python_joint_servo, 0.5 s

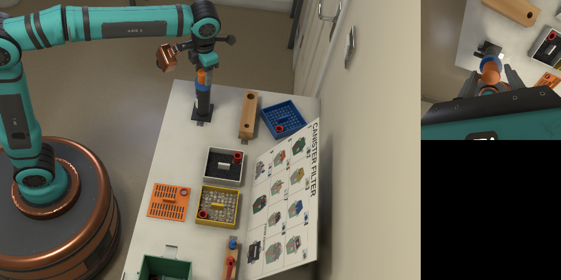R joints 2 2 94 0 83 165, 679 -25 195, 1 0 -100, 22 -98 0, 58. Camera 424 -1009 1294, 16 55 -82, 97 -24 3
arm.servo_j([0.039, 0.032, 1.642, -0.002, 1.457, 2.879])
arm.gripper.move(0.058)

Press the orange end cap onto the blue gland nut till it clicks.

arm.servo_j([0.040, 0.032, 1.598, -0.002, 1.502, 2.878])
arm.gripper.move(0.064)
